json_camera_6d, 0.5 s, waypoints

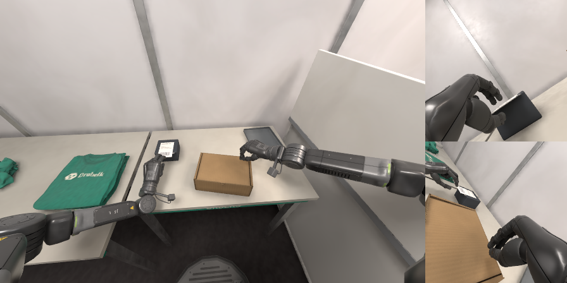R 141 74 655, -31 47 82, -67 -73 17, 0, tips 15 41 124, 24 50 125, 6 51 125, -10 41 60, -21 40 55. L -254 102 720, -1 -26 97, -2 97 26, 22, tips 15 -28 124, 24 -65 126, 6 -65 125, -10 -40 66, -22 -39 60. Base. Camera 644, 0 -74 -68
{"right": {"position": [0.141, 0.074, 0.655], "rotation": [-0.678, 0.498, -0.541, -0.666, -0.727, 0.165], "gripper": 0.000, "thumb": [0.015, 0.041, 0.124], "index": [0.024, 0.050, 0.125], "middle": [0.006, 0.051, 0.125], "ring": [-0.010, 0.041, 0.060], "little": [-0.021, 0.040, 0.055]}, "left": {"position": [-0.254, 0.102, 0.720], "rotation": [1.000, 0.017, 0.015, -0.020, 0.966, 0.259], "gripper": 0.022, "thumb": [0.015, -0.028, 0.124], "index": [0.024, -0.065, 0.126], "middle": [0.006, -0.065, 0.125], "ring": [-0.010, -0.040, 0.066], "little": [-0.022, -0.039, 0.060]}, "base": [0.000, 0.000, 0.000]}

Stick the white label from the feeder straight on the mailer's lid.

{"right": {"position": [0.142, 0.074, 0.655], "rotation": [-0.678, 0.497, -0.542, -0.666, -0.727, 0.165], "gripper": 0.000, "thumb": [0.015, 0.045, 0.123], "index": [0.023, 0.048, 0.125], "middle": [0.006, 0.050, 0.125], "ring": [-0.010, 0.041, 0.060], "little": [-0.021, 0.040, 0.054]}, "left": {"position": [-0.260, 0.093, 0.733], "rotation": [0.999, -0.032, 0.042, 0.019, 0.959, 0.283], "gripper": 0.022, "thumb": [0.015, -0.028, 0.124], "index": [0.024, -0.065, 0.126], "middle": [0.006, -0.065, 0.125], "ring": [-0.010, -0.040, 0.066], "little": [-0.021, -0.039, 0.059]}, "base": [0.000, 0.000, 0.000]}
